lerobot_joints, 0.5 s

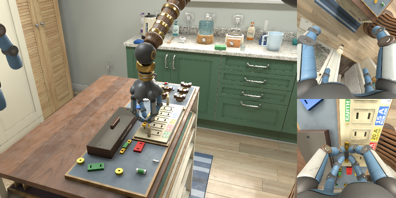R joints 29 87 -129 106 74 -54 -63, 571 -112 74, 0 -1 -100, -83 56 0, 23, tips 0 -20 178, 22 0 178, 0 22 178, -21 0 178. L joints -19 102 81 112 -104 -94 -5, 522 553 510, 0 0 -100, 0 -100 0, 195, tips 0 110 179, 110 0 179, 0 -110 179, -110 0 179. Torso joints 563. Base. Camera 92 719 664, 44 -77 -46, -87 -48 -2
{"right_j1.pos": 29.3, "right_j2.pos": 86.8, "right_j3.pos": -128.8, "right_j4.pos": 105.8, "right_j5.pos": 73.6, "right_j6.pos": -54.4, "right_j7.pos": -62.8, "right_grip.pos": 12, "right_thumb_x.pos": 0.0, "right_thumb_y.pos": -20.5, "right_thumb_z.pos": 178.4, "right_index_x.pos": 21.5, "right_index_y.pos": 0.1, "right_index_z.pos": 178.4, "right_middle_x.pos": -0.1, "right_middle_y.pos": 21.6, "right_middle_z.pos": 178.3, "right_ring_x.pos": -20.8, "right_ring_y.pos": -0.1, "right_ring_z.pos": 178.5, "left_j1.pos": -18.7, "left_j2.pos": 101.6, "left_j3.pos": 81.1, "left_j4.pos": 111.8, "left_j5.pos": -104.0, "left_j6.pos": -93.8, "left_j7.pos": -4.6, "left_grip.pos": 100, "left_thumb_x.pos": 0.0, "left_thumb_y.pos": 109.7, "left_thumb_z.pos": 178.8, "left_index_x.pos": 109.9, "left_index_y.pos": 0.0, "left_index_z.pos": 178.8, "left_middle_x.pos": 0.0, "left_middle_y.pos": -109.8, "left_middle_z.pos": 178.8, "left_ring_x.pos": -109.8, "left_ring_y.pos": 0.0, "left_ring_z.pos": 178.8, "t1.pos": 563.3, "forward.pos": 0.0, "left.pos": 0.0, "turn_left.pos": 0.0}

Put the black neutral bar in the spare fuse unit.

{"right_j1.pos": 29.2, "right_j2.pos": 85.7, "right_j3.pos": -129.2, "right_j4.pos": 104.6, "right_j5.pos": 72.9, "right_j6.pos": -54.1, "right_j7.pos": -62.7, "right_grip.pos": 4, "right_thumb_x.pos": 0.0, "right_thumb_y.pos": -17.5, "right_thumb_z.pos": 177.6, "right_index_x.pos": 16.6, "right_index_y.pos": -2.0, "right_index_z.pos": 176.5, "right_middle_x.pos": -3.5, "right_middle_y.pos": 16.7, "right_middle_z.pos": 175.7, "right_ring_x.pos": -16.3, "right_ring_y.pos": 2.3, "right_ring_z.pos": 176.3, "left_j1.pos": -18.7, "left_j2.pos": 101.6, "left_j3.pos": 81.1, "left_j4.pos": 111.8, "left_j5.pos": -104.0, "left_j6.pos": -93.8, "left_j7.pos": -4.6, "left_grip.pos": 100, "left_thumb_x.pos": 0.0, "left_thumb_y.pos": 109.8, "left_thumb_z.pos": 178.8, "left_index_x.pos": 109.9, "left_index_y.pos": 0.0, "left_index_z.pos": 178.8, "left_middle_x.pos": 0.0, "left_middle_y.pos": -109.9, "left_middle_z.pos": 178.8, "left_ring_x.pos": -109.9, "left_ring_y.pos": 0.0, "left_ring_z.pos": 178.8, "t1.pos": 563.4, "forward.pos": 0.0, "left.pos": 0.1, "turn_left.pos": 0.0}
